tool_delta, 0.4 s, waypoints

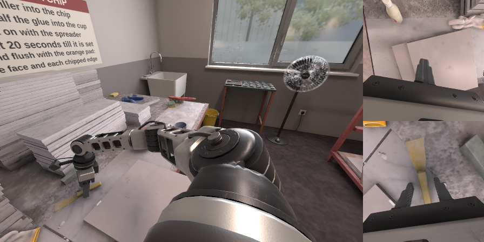R -396 523 353, -21 96 -18, -64 0 77, 50. L -440 344 -171, -28 94 20, 58 0 82, 0. Base. Head -70 30. Camera 1344, 0 50 87, 100 0 0

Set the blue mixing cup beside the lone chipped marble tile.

R485505447492506519517 B500500500 E501500
